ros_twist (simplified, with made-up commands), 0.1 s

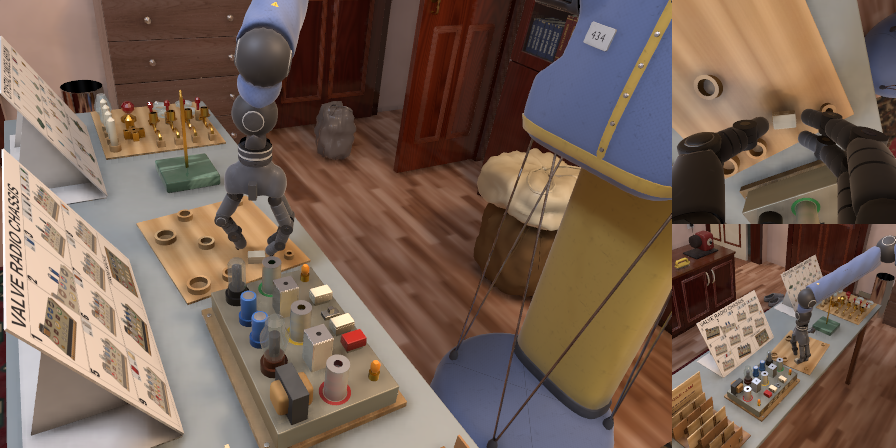R 807 -169 52, 0 0 -100, -89 45 0, 38, tips 0 -30 176, 15 30 177, -15 30 177. Base. Camera 1089 617 651, -42 -72 -55, -89 46 8

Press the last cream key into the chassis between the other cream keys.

twist: {linear: {x: 0.001, y: -0.001, z: -0.050}, angular: {x: 0.00, y: 0.00, z: 0.00}}
gripper: {position: 0.036}
thumb: {thumb_x: 0.000, thumb_y: -0.077, thumb_z: 0.027}
index: {index_x: 0.000, index_y: 0.063, index_z: 0.017}
middle: {middle_x: 0.000, middle_y: 0.070, middle_z: 0.017}
cmd_vel: {linear: {x: 0.000, y: 0.000}, angular: {z: 0.00}}
